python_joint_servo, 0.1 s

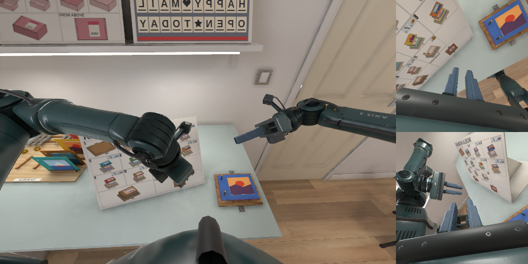R joints 99 57 -107 101 -14 59 -43, 413 -98 291, -24 91 -34, 73 -7 -68, 20. L joints 95 35 -89 136 -101 90 64, 332 80 215, 28 -5 -96, -59 -80 -13, 16. Torso joints 437. Base. Head 4 39. Camera 115 5 556, 78 5 -63, 7 -100 0
right.servo_j([1.726, 0.986, -1.864, 1.770, -0.253, 1.033, -0.755])
right.gripper.move(0.020)
left.servo_j([1.655, 0.602, -1.556, 2.378, -1.764, 1.572, 1.121])
left.gripper.move(0.016)
torso.move(0.437)
base.move(0.000, 0.000, 0.000)
head.move(0.068, 0.681)

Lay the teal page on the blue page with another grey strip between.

right.servo_j([1.726, 0.987, -1.865, 1.771, -0.253, 1.032, -0.755])
left.servo_j([1.655, 0.603, -1.555, 2.380, -1.764, 1.572, 1.122])
base.move(0.000, 0.004, -0.001)
head.move(0.068, 0.678)
